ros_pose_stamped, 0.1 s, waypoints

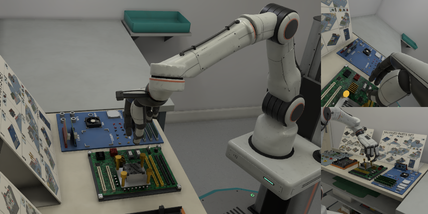R 609 -122 115, 1 -1 -100, -32 -95 1, 22, tips 22 44 177, 34 88 178, 9 88 178, -14 57 94, -30 55 85. Base. Camera 1209 690 791, -56 -66 -49, -80 60 11
pose: {position: {x: 0.6087, y: -0.1215, z: 0.1154}, orientation: {x: 0.987, y: -0.160, z: 0.008, w: 0.005}}
gripper: {position: 0.0223}
thumb: {thumb_x: 0.0218, thumb_y: 0.0444, thumb_z: 0.1767}
index: {index_x: 0.0336, index_y: 0.0880, index_z: 0.1784}
middle: {middle_x: 0.0087, middle_y: 0.0881, middle_z: 0.1782}
ring: {ring_x: -0.0139, ring_y: 0.0574, ring_z: 0.0936}
little: {little_x: -0.0298, little_y: 0.0551, little_z: 0.0848}
base: {forward: 0.0000, left: 0.0000, turn_left: 0.000}

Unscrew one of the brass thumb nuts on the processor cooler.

pose: {position: {x: 0.6090, y: -0.0725, z: 0.0827}, orientation: {x: 0.955, y: -0.296, z: 0.001, w: 0.000}}
thumb: {thumb_x: 0.0217, thumb_y: 0.0445, thumb_z: 0.1767}
index: {index_x: 0.0336, index_y: 0.0879, index_z: 0.1784}
ring: {ring_x: -0.0140, ring_y: 0.0579, ring_z: 0.0928}
little: {little_x: -0.0295, little_y: 0.0553, little_z: 0.0844}
base: {forward: -0.0007, left: -0.0003, turn_left: 0.000}
